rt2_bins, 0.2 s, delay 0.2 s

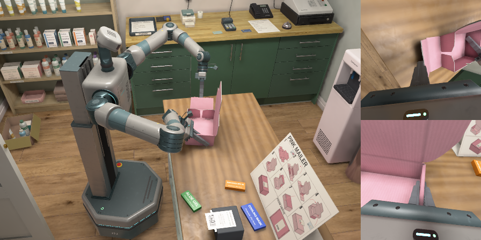R 596 -116 21, 76 2 -65, 3 -100 0, 9. L 535 259 56, 2 -49 -87, 3 -87 49, 0. Base. Camera 622 -1347 1192, -11 77 -63, 99 13 -1

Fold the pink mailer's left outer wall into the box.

0 128 128 128 128 128 128 255 127 128 128 127 127 128 255 128 128 128
